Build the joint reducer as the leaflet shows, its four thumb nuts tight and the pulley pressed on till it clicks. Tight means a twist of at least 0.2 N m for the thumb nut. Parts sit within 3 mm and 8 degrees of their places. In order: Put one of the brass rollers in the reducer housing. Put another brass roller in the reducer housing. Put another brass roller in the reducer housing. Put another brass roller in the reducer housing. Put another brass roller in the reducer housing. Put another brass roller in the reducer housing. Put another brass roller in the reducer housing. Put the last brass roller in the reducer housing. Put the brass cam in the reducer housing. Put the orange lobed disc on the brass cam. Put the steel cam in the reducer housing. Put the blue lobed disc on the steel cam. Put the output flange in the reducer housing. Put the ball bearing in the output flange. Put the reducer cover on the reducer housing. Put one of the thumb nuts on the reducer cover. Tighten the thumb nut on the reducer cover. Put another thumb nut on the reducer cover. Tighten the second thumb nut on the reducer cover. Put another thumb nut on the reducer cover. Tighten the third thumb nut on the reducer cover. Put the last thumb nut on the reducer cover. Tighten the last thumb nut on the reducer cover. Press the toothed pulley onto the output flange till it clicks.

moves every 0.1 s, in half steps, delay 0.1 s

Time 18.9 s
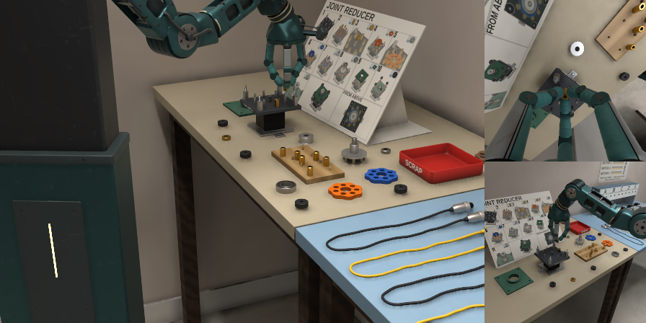C522 R523621680500600499415499448009t500488652i510506653m488507653e464579626

R499518504501498498500
hold
hold
R498508499
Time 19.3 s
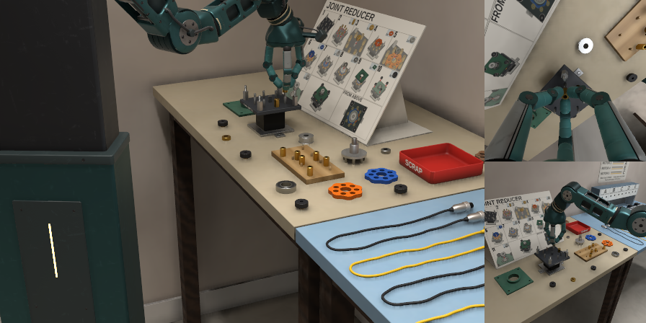C522 R523624684500600499417500444009t500488652i510506653m488507653e464578627

R500516500503500500500
R500514500
R501510498
R500510500
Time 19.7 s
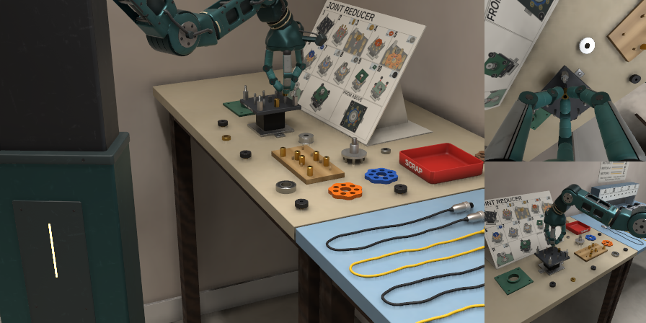C522 R523626684500600501417501444009t500488652i510506653m488507653e464579626

R500512500
R500514500
R500514500
R500514500
